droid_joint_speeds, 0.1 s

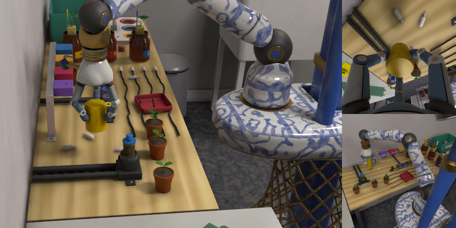R joints 12 52 58 71 -43 79 -161, 591 175 132, -1 1 -100, -92 -40 0, 45, tips 0 -30 146, 29 17 146, -24 15 145. Torso joints 466. Camera 691 1384 761, -21 -86 -46, -98 21 5

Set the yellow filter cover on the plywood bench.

[-0.04, 0.14, -0.28, 0.28, -0.08, -0.48, 0.67, 0.78, 0.000, 0.000, 0.000, 0.000, 0.000, 0.000, 0.000, 0.000, 0.000, 0.000]
